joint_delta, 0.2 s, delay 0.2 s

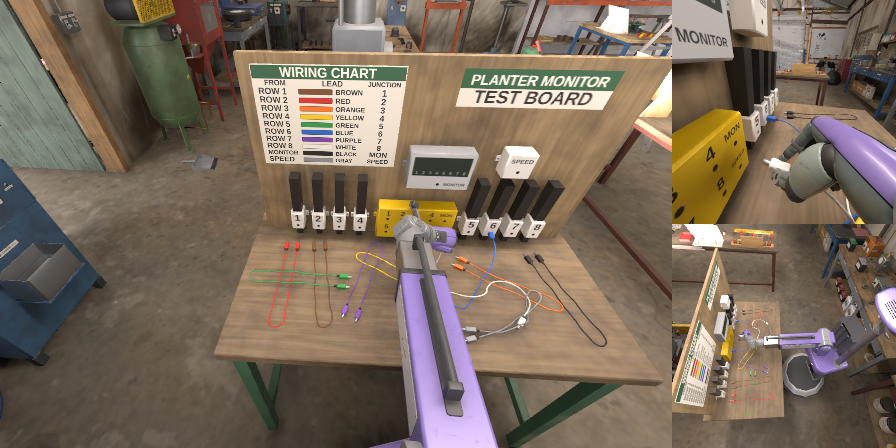R joints 16 81 89 -54 -60 126, 668 -321 981, 53 -30 -79, -37 -92 10, 0, tips 15 38 121, 16 62 122, 7 32 70, -8 28 64, -17 31 56. Torso joints 705. Base. Camera 38 154 1692, 73 -14 -67, -19 -98 0

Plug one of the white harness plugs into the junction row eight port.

R491465554520529452500t504531483i507465484m500500500r500500500l500500500
